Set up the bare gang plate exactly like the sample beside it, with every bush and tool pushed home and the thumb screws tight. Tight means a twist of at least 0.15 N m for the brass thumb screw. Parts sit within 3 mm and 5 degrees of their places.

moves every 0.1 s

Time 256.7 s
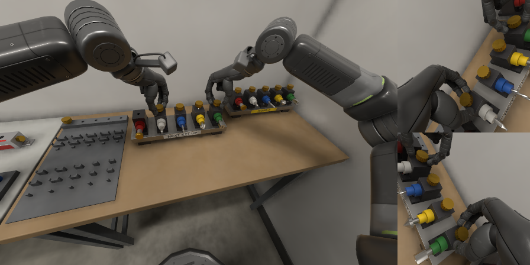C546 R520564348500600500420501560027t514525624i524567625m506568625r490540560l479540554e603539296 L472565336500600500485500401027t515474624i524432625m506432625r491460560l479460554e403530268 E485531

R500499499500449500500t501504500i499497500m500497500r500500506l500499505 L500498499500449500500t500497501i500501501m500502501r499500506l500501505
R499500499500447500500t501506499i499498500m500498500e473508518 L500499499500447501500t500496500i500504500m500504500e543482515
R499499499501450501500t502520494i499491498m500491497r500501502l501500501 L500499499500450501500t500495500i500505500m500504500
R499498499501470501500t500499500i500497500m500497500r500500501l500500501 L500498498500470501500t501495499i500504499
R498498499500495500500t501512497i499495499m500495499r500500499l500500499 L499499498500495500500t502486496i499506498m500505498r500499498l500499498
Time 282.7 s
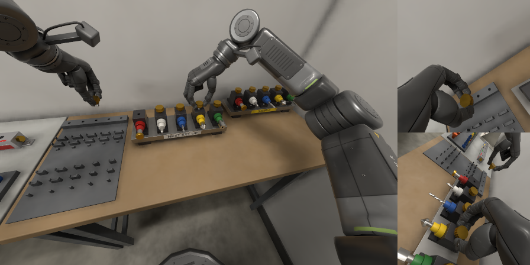C546 R505564344500600500402500479018t515530624i524563625m506563625r490543556l478542551e583544307 L429558334499600500529500404018t516471624i523437625m506437625r490457556l478458551e385533252 E485531

Rt500510498m500496499 L544499496500482500500t501490497m500505498
Rm500497499 L544499496500482499500t501491497i499506498
Rt500509498 L543498496500483500500t501491498e533487525
L540498496500484500500t501492498i499505499m500504499e535486523
Rt500508498i499495499m500497499 L535499496500485500500t501489497i499506498m500505498e533485518
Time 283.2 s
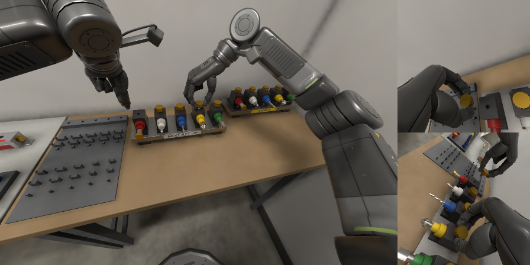C547 R505564344500600500402500479019t515530624i524564625m506563625r490543556l478542551e583544307 L452558333500600500558500418019t516471624i524438625m506437625r490457556l478458551e401526266 E485531

Rt500507498 L524504497500490500500t501488497e523487510
L514507498500494500500t501489497e513495506
L505505499m499504498e505500503
hold
hold
